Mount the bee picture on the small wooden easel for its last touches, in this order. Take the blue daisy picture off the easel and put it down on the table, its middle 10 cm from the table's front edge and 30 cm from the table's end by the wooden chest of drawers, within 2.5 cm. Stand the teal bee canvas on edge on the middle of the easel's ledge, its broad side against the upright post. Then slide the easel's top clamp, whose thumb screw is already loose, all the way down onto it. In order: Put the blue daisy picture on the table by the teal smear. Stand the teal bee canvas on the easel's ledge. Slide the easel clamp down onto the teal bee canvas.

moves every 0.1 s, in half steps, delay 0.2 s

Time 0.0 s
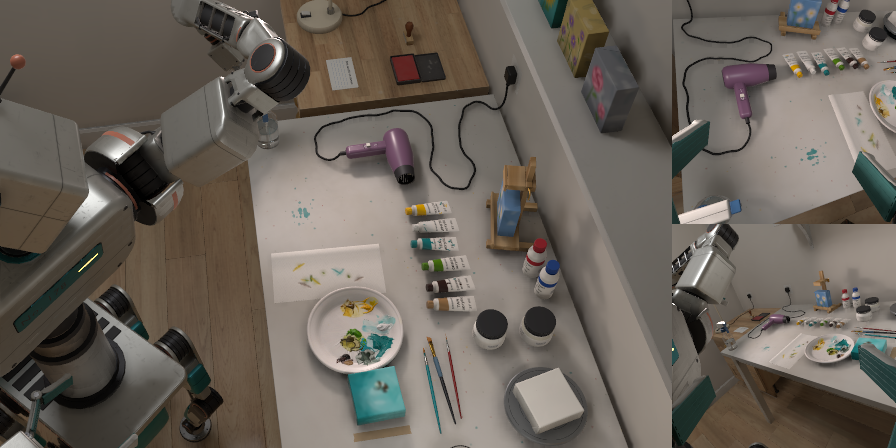C554 R396809380560521577577510437144e321871325 L461825578565573478470497405144e467760526

hold
L483498501500502506500
L458494506502506515500
L426488509502512528500
L400482513502516536500
L381476512502518542500
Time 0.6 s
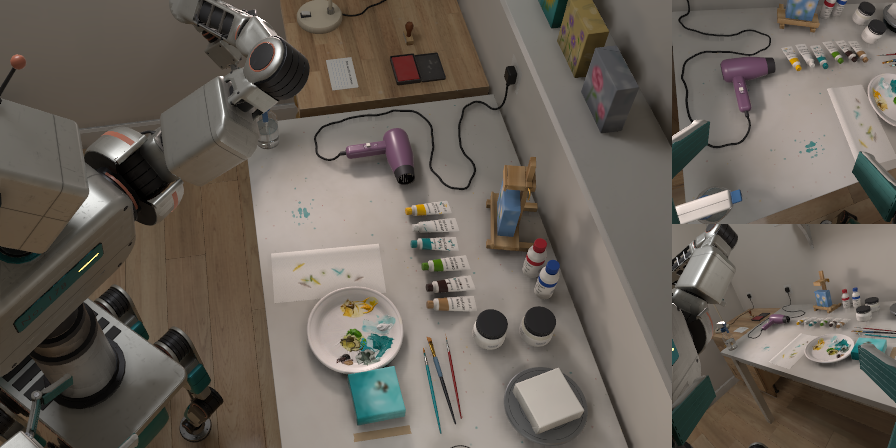C554 R396809380560521577577510437144e321871325 L457825579561576477469496405144e466760526

L375470512501518546500
L374464510500518548500
L375458506500518548500e491498522
L374452501498520547500
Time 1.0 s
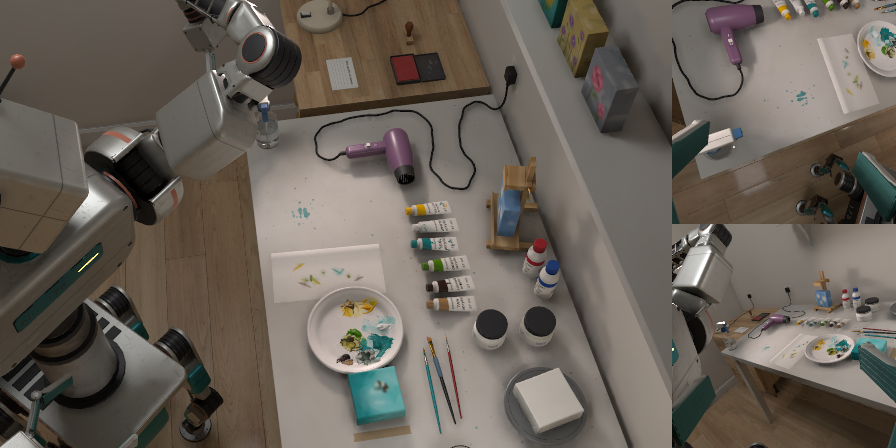C554 R396809380560521577577510437144e321871325 L438820581539588473461489409144e463757530

L376446496496518549500
L380438490494518548500e502512520
L382430481491516550500
L388422470490514547500
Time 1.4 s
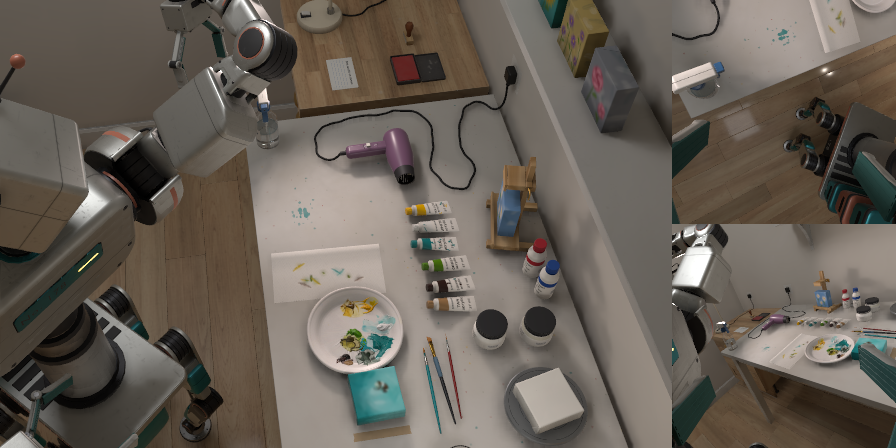C554 R396809380560521577577510437144e321871325 L417812581511595469456477413144e461756534

L392416457486512546500
L399412442485510542500
L409410428482508538500e496484474
L419410415479506533500e496480465
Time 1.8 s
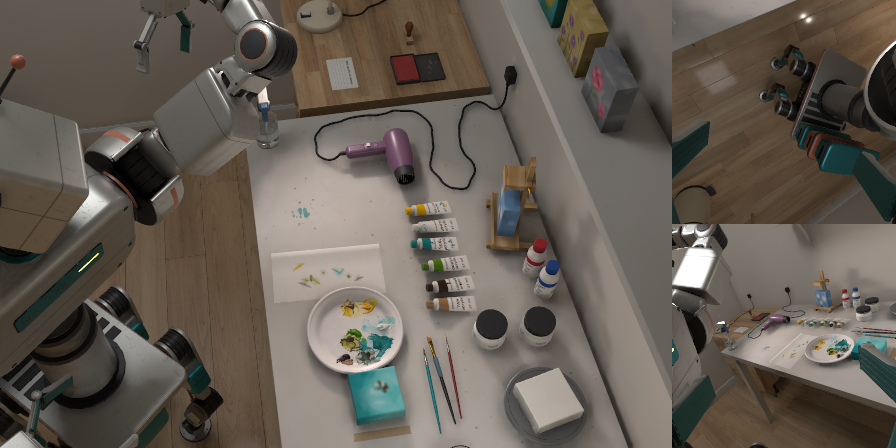C554 R396809380560521577577510437144e321871325 L398799576483592464458460419144e461756535

L430410408478502531500e495480461
L438408402477500527500e495482461
L449406399476498524500e495484461
L463402397475496520500e496486465
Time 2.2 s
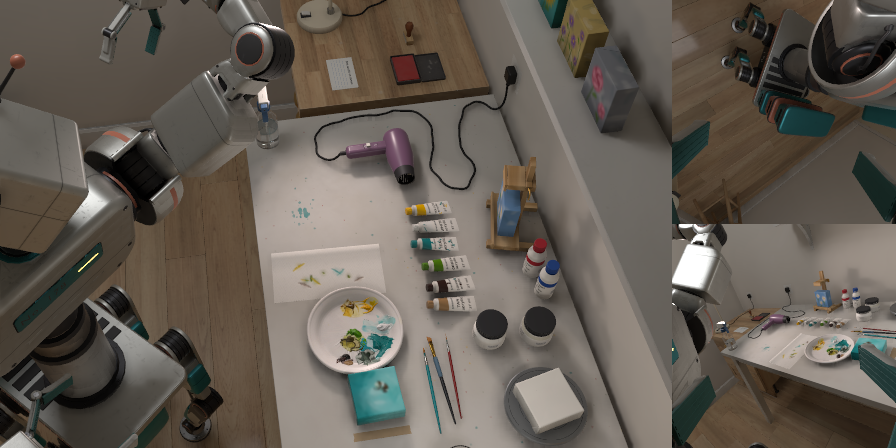C554 R396809380560521577577510437144e321871325 L384784562465583455464444425144e460753530

L471400395474494517500e499490468
L485398397474492515500e502496473
L499398395475490513500
L518400395476490509500
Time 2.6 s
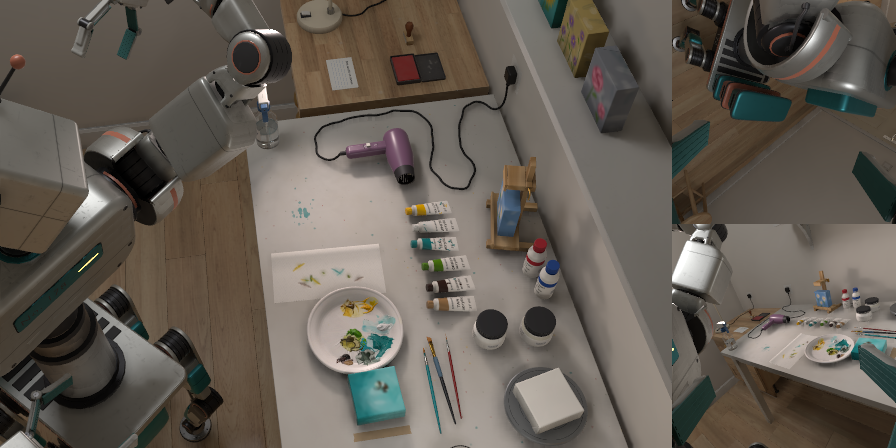C554 R396809380560521577577510437144e321871325 L377768545458572444473431433144e459750524

L533406393475488505500
L550416396475488501500
L569426398476488497500e540560539
L587440401479488494500e544574555
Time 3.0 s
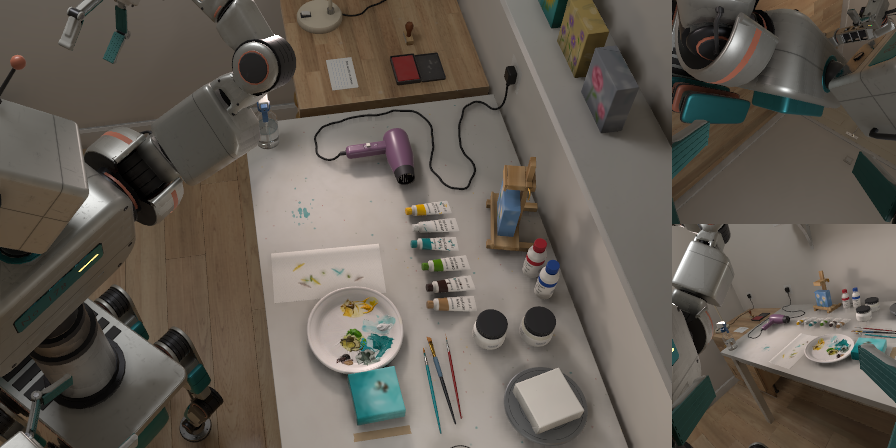C554 R396809380560521577577510437144e321871325 L380751527457561433480422441144e461752521

L600454405482488490500e541578558
L610468412483488487500e534584573
L619480419486488483500e527586577
L628494428489490480500
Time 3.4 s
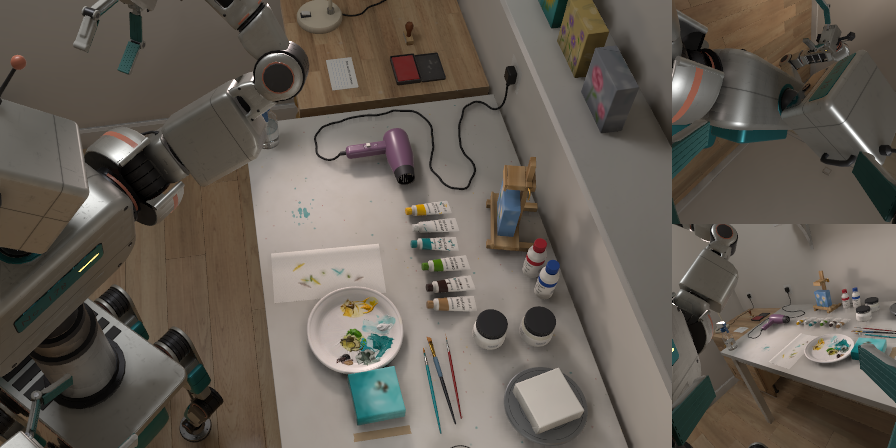C554 R396809380560521577577510437144e321871325 L394741510464555425480416449144e468763528

L634506438492492479500
L637516450494494477500
L639526461496494478500
L639534476501494477500
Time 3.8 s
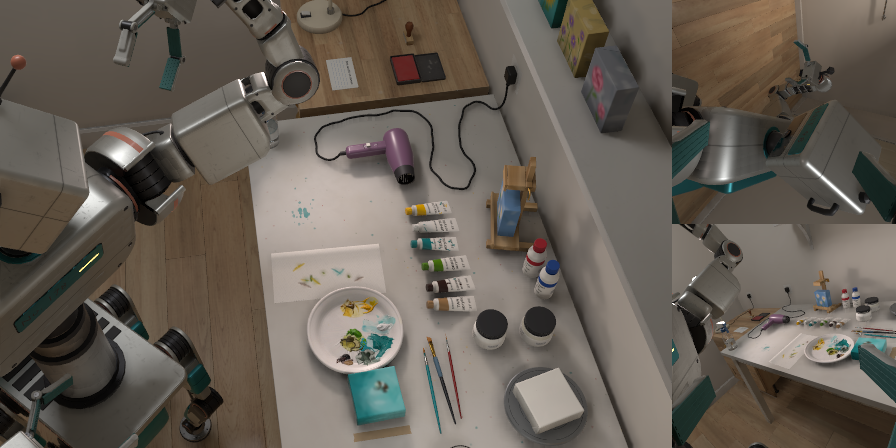C554 R396809380560521577577511437144e321871325 L415739498473554420474416453144e472776540

L640542486503496478500
L638550494503498478500
L635556502502500480500
L634562507502500480500
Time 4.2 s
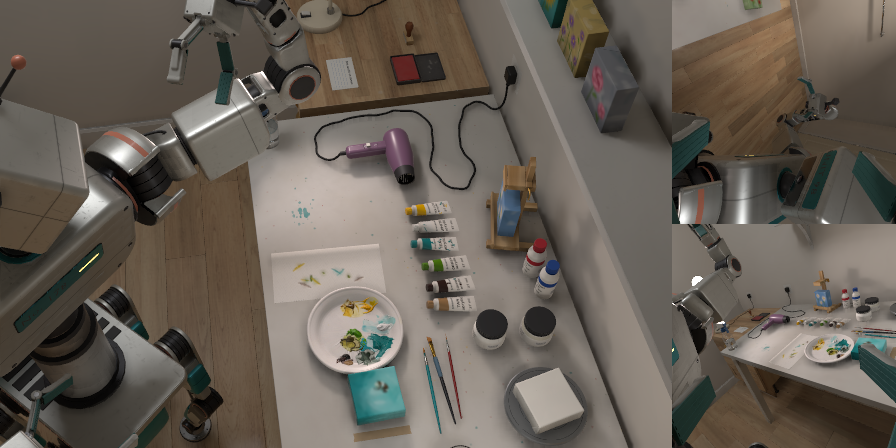C554 R396809380560521577577510437144e321871325 L438745493482556419464420452144e471788551

L631566511502502480500
L628570512501502482500
L626574513501504482500
L623576515500502481500
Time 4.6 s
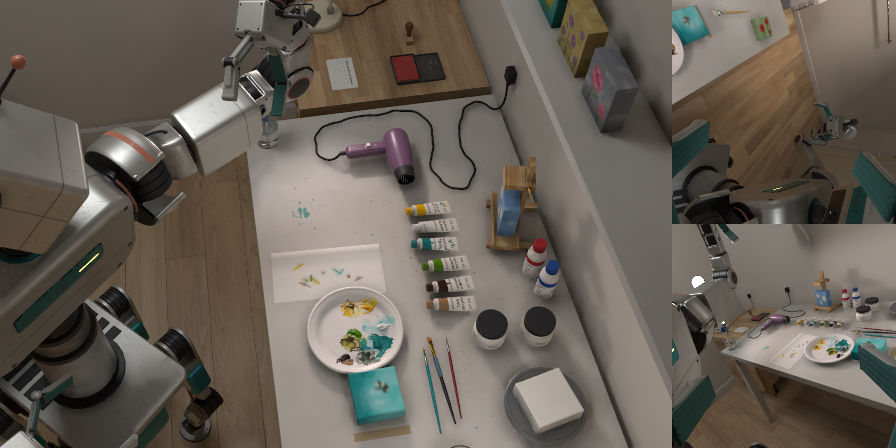C554 R396809380560521577577510437144e321871325 L463756494488559420454425452144e465800565

L621578514498502480500
L619580513495502482500
L618582511495504482500
L596566508496502484500
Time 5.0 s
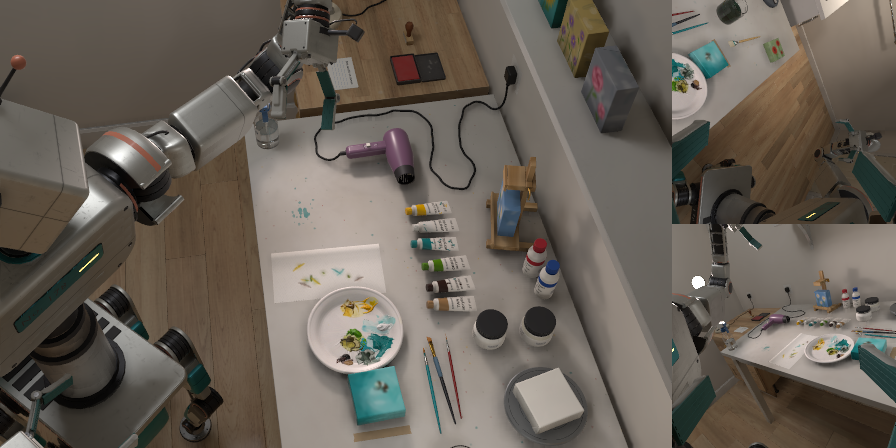C554 R396809380560521577577510437144e321871325 L481767496491559420446429454144e461805571

L557540505
hold
hold
hold
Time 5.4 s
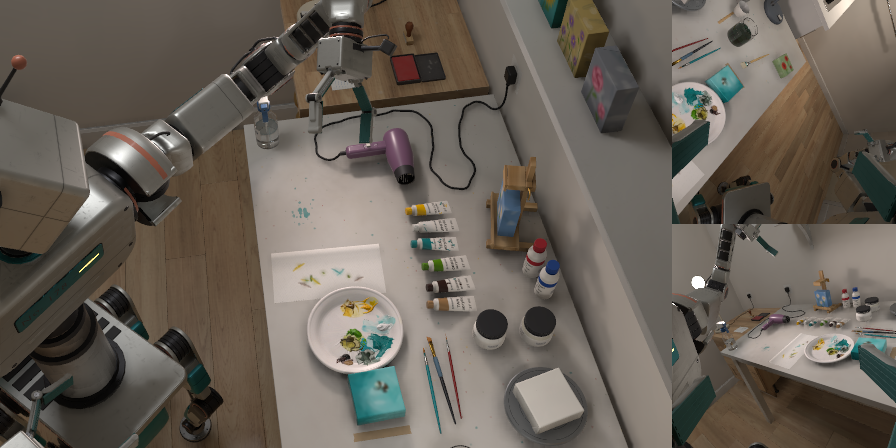C554 R396809380560521577577510437144e321871325 L496778497494558418440433457144e456807576

L504502499498500499500
L525514501495500494500
L549532503492500491500
L580554504490498484500
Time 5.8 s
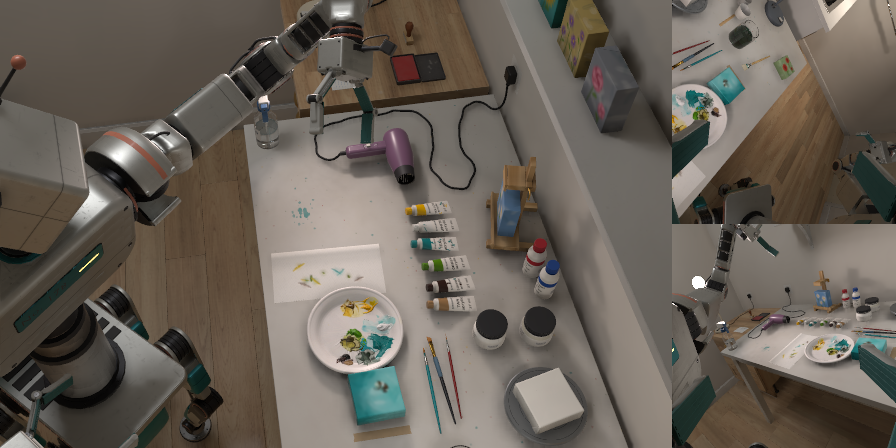C554 R396809380560521577577510437144e321871325 L497778497495557418439433457144e455807577

L601570506487498481500
L610580509484496476500
L611586513482496476500
L608590516483492474500
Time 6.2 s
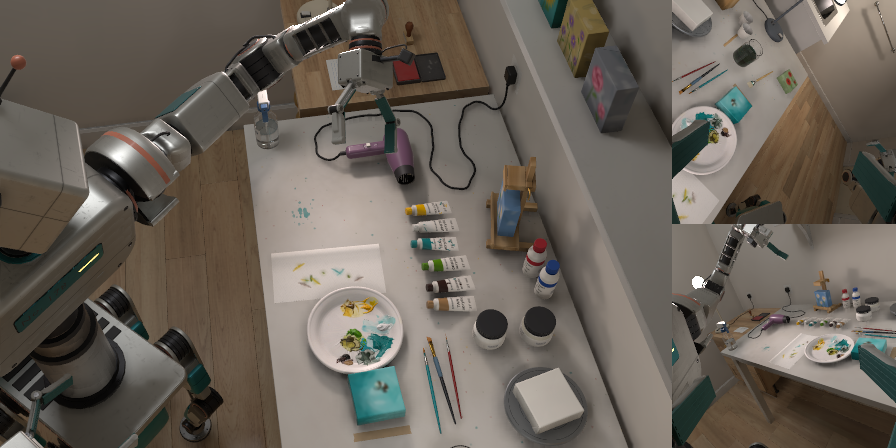C554 R396809380560521577577510437144e321872325 L510787498500552415434436461144e452807580

L605592519483490474500
L600596522483488472500
L595600525482486469500
L590606527483482468500
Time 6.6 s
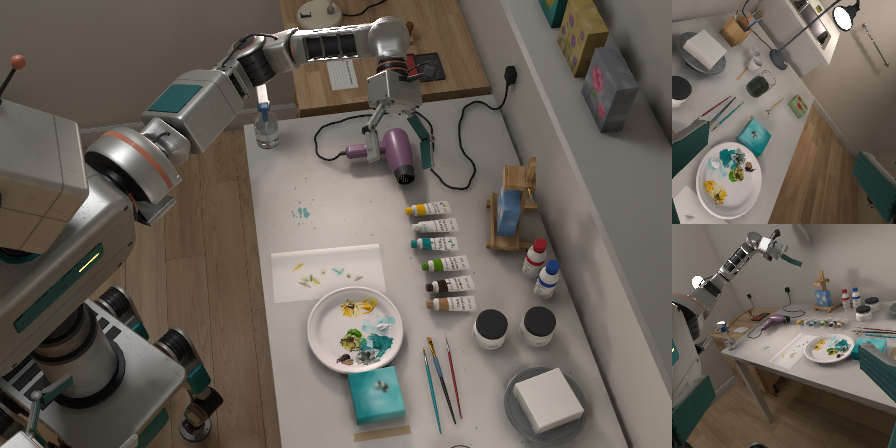C554 R396809380560521577577510437144e321871325 L528802500509543410426442465144e448807583

L584608532483478468500
L574608537483474466500
L563604540485470466500
L552598543489464467500
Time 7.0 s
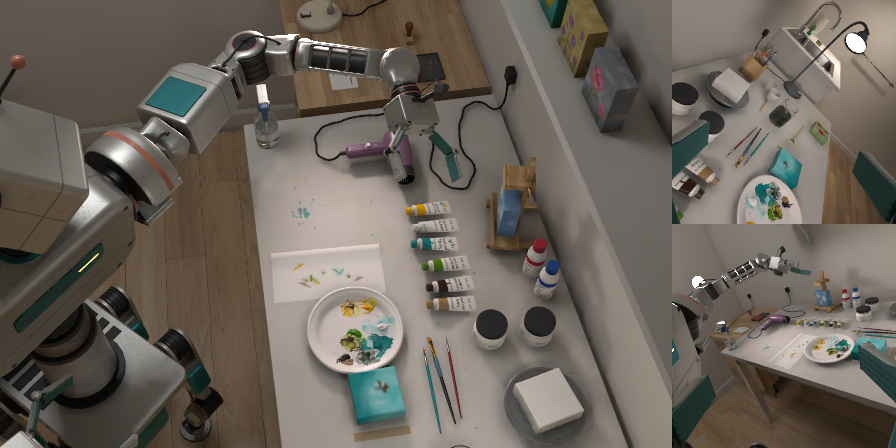C554 R396809380560521577577510437144e321871325 L543819504524530408420453463144e445807585

L538588545493460469500
L525578547498458472500
L512566550503456476500
L501554551508456481500
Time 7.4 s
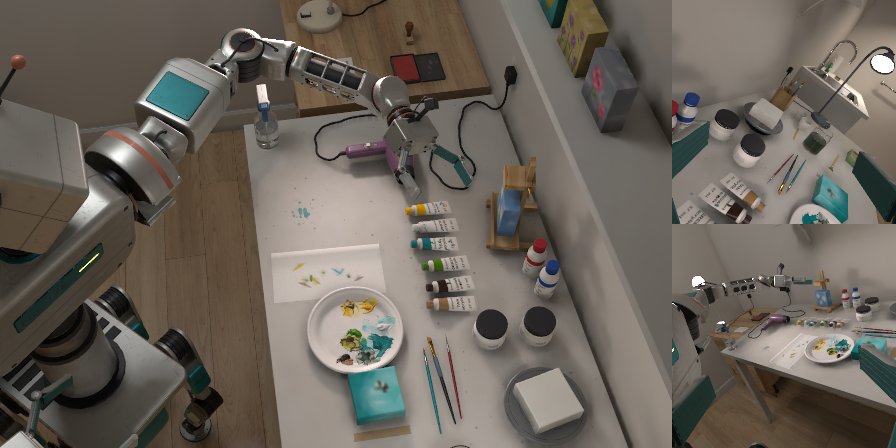C554 R396809380560521577577510437144e321871325 L552837512550516415421467448144e439808589

L493542550512454487500
L489532549515456492500
L486524546518456495500
L491518543521458500500
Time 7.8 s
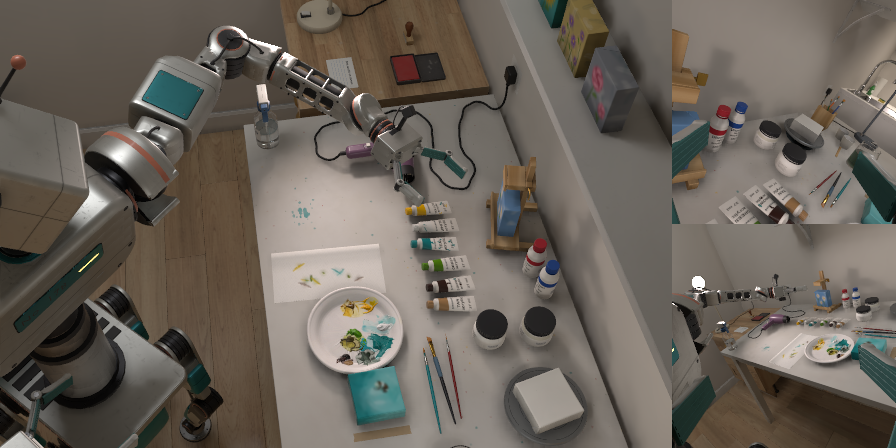C554 R396809380560521577577510437144e321871325 L552844520569514429433477430144e432809593

L499514537524458505500
L514518529524458509500
L531526522524458511500
L544540520523458513500
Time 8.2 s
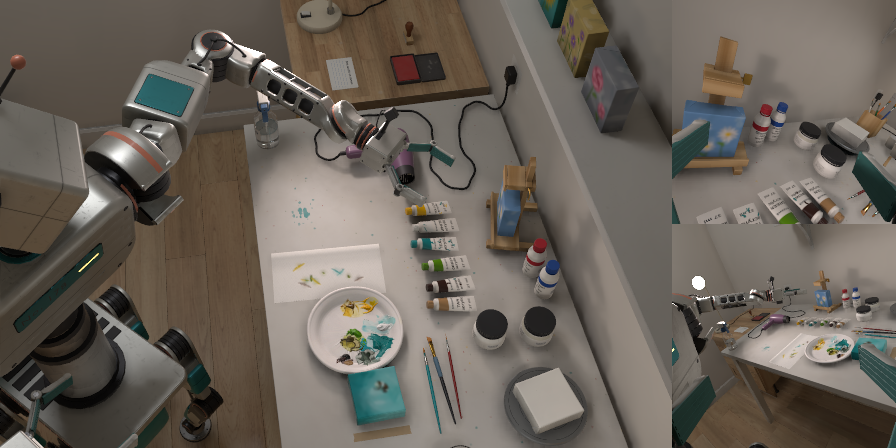C554 R396809380560521577577510437144e321871325 L550847527584521450452486413144e422815596

L550552521523460513500
L544558528519462512500
L533556529515468511500
L518538522510478507500
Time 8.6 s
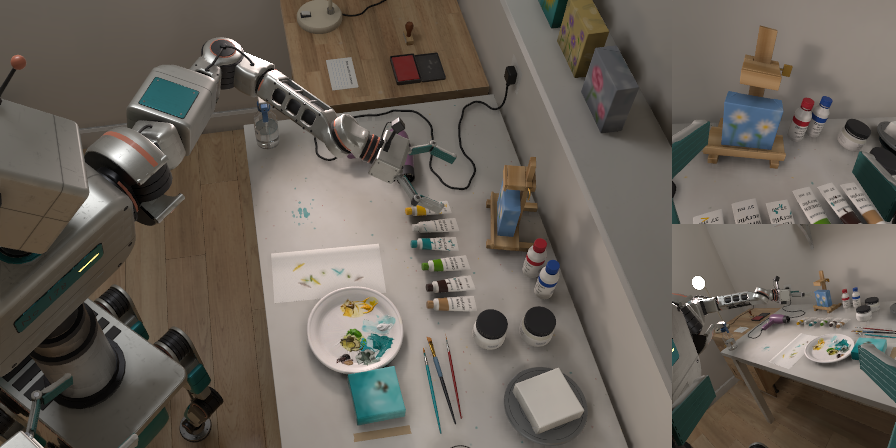C554 R396809380560521577577511437144e321871325 L557854530591533475475495403144e427819594

hold
hold
hold
L500502500
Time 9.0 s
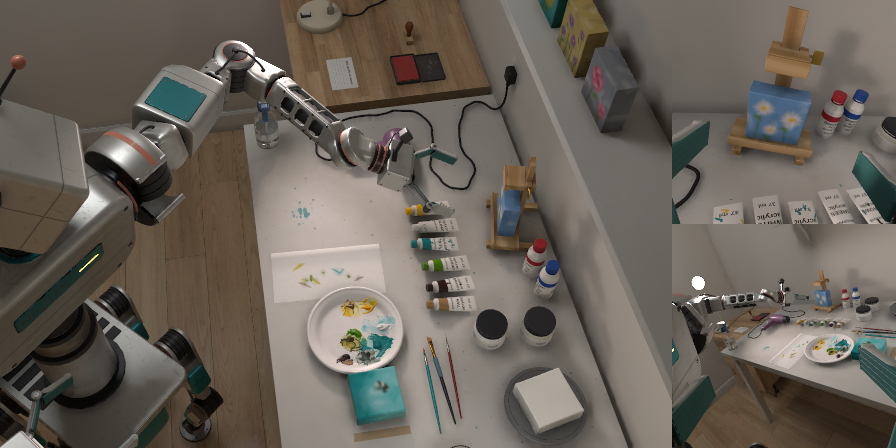C554 R396809380560521577577510437144e321871325 L561860533592537487486500401144e434819591

hold
L513508500500500500494
L534520500
L561536500500498500491
L585550497
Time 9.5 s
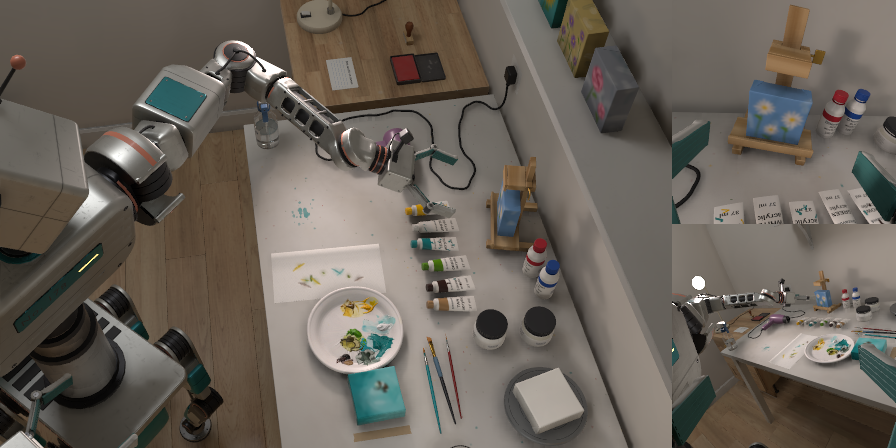C554 R396809380560521577577510437144e321871325 L562862534592538488487500401138e436819590

L597554498500496500500
L599552497
L594544495
L586534493
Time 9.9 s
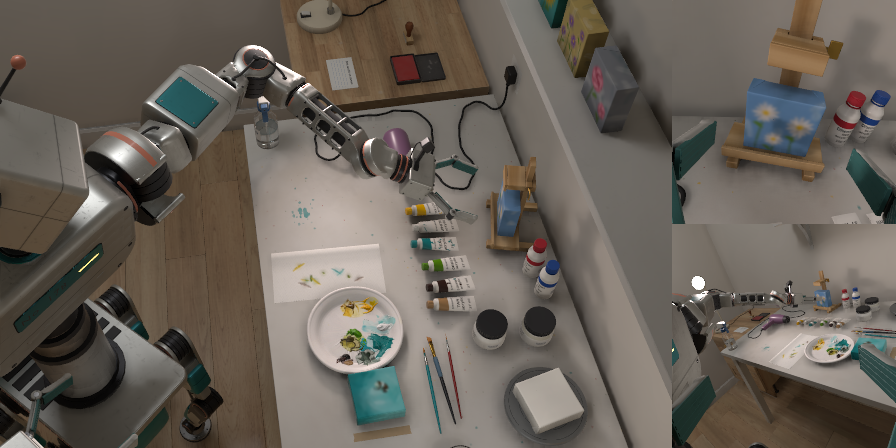C554 R396809380560521577577510437144e321871325 L577870533592538489488500401134e449817582

L571524492499498502500
L554514494
L535506496
hold
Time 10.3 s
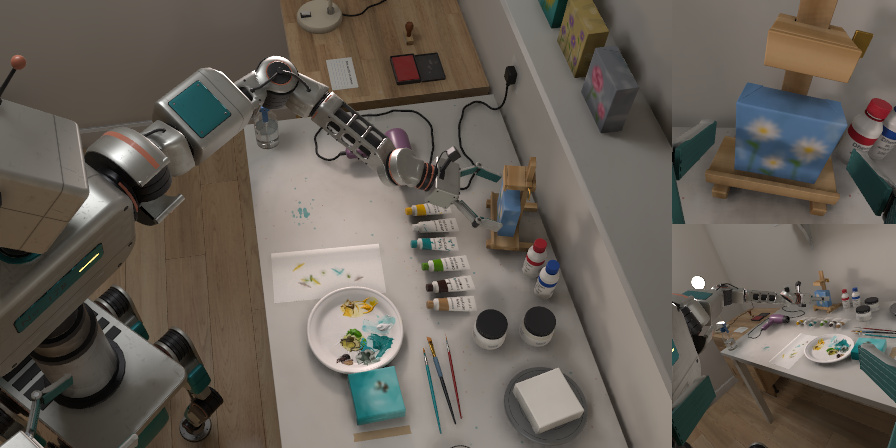C554 R396809380560521577577510437144e321871325 L590875532592538489489500401134e461815572

hold
hold
L500500500501500498460
L500500500500500500460
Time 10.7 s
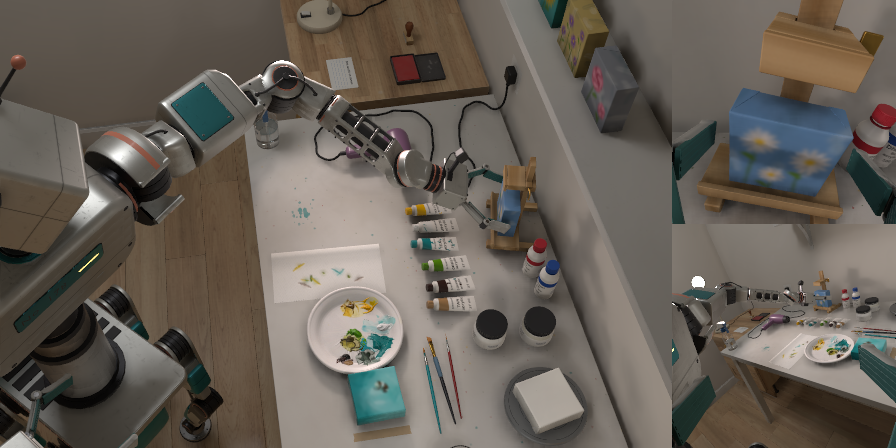C554 R396809380560521577577510437144e321871325 L593875532592538490489500401134e462815570

L500500500500500500460
L500500500500500500460
L500500500500500500460
L500500500500500500490
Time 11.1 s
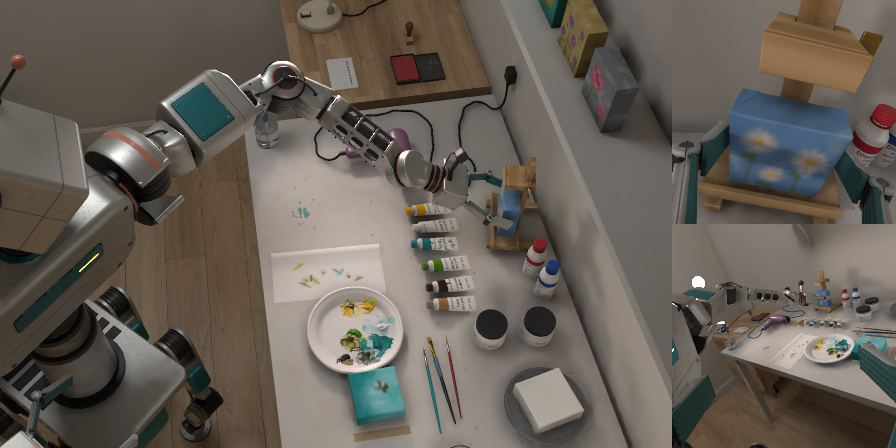C554 R396809380560521577577510437144e321871325 L593875532592538490489500401101e462815570

L500494500500500500490
L498484501500500500490
L487476502
L465472504
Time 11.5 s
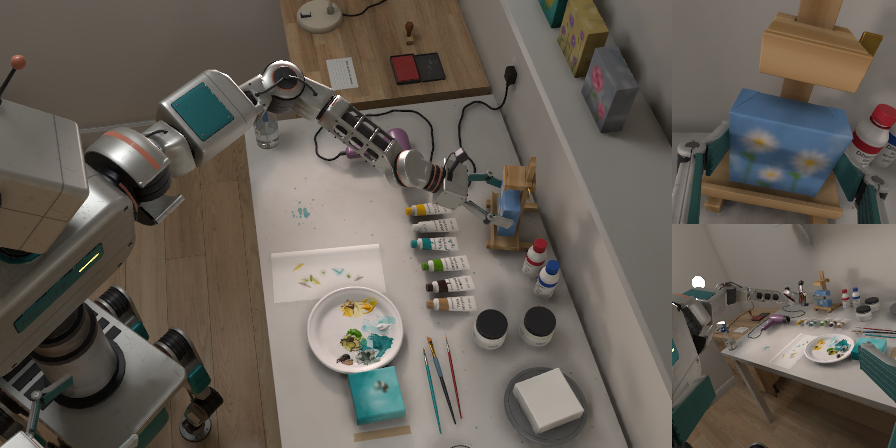C554 R396809380560521577577511437144e321872325 L593875532592538490489500401100e462815570

L440472505
L418470508
L409466510
L411460511
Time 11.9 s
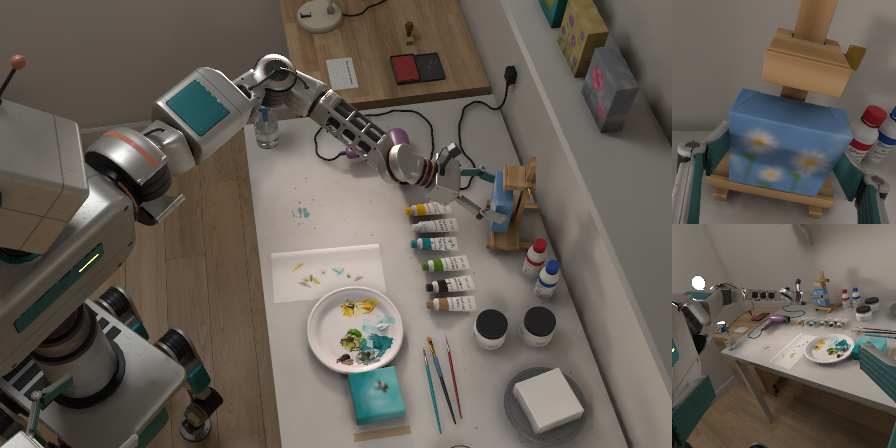C554 R396809380560521577577510437144e321871325 L586870533592538490489500401100e458815575

L431464508
hold
hold
L498498499
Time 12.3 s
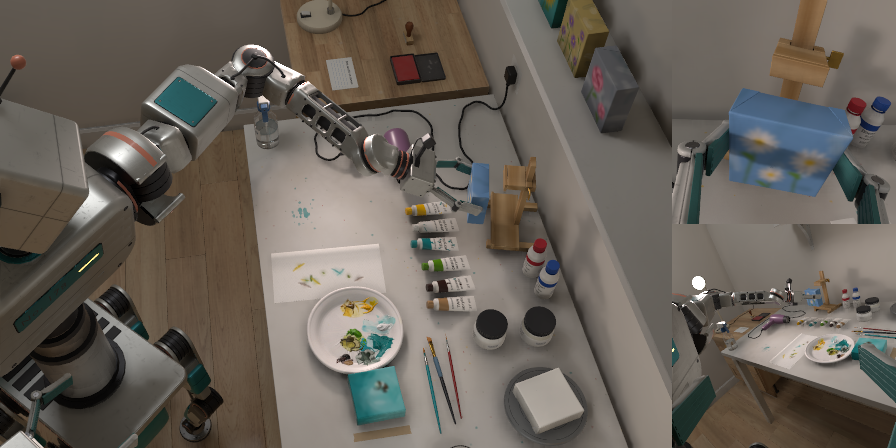C554 R396809380560521577577510437144e321872325 L572864534592538490489500401100e445817585

hold
hold
L477496506501500509500
L453494509502500520500e469504520
